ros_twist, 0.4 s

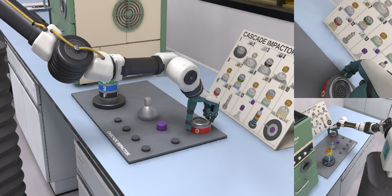R 446 -634 38, 0 1 -100, 97 -26 0, 86, tips 15 -4 124, 24 97 125, 6 97 125, -10 40 66, -22 39 60. Base. Camera -551 -1095 581, 77 51 -39, 56 -83 0

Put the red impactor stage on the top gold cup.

twist: {linear: {x: -0.001, y: 0.001, z: -0.001}, angular: {x: 0.00, y: 0.00, z: 0.00}}
gripper: {position: 0.086}
thumb: {thumb_x: 0.000, thumb_y: 0.000, thumb_z: 0.000}
index: {index_x: 0.000, index_y: 0.000, index_z: 0.000}
middle: {middle_x: 0.000, middle_y: 0.000, middle_z: 0.000}
ring: {ring_x: 0.000, ring_y: 0.000, ring_z: 0.000}
little: {little_x: 0.000, little_y: 0.000, little_z: 0.000}
cmd_vel: {linear: {x: 0.000, y: 0.000}, angular: {z: 0.000}}
